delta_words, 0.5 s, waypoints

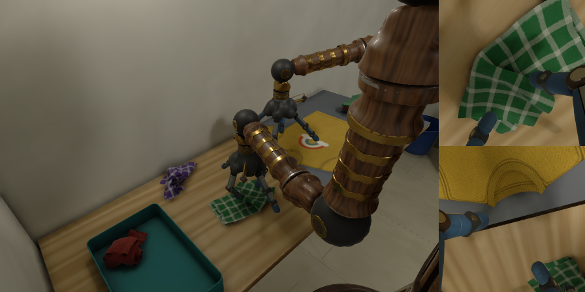R 195 654 991, -1 100 1, -37 0 -93, 90, tips 0 -55 179, 146 0 158, 0 55 179, -145 0 158. L 48 727 768, 0 100 0, -82 0 -57, 70, tips 0 45 179, 146 0 157, 0 -45 179, -146 0 157. Base. Camera 778, -4 57 82, 100 8 0

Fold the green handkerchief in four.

R right 0t500500500i500500500m500500500r499500499 L left 8 up 3 near 1 ccw 1 open 1t500500499i499500500m500500500r500500500 B500500500
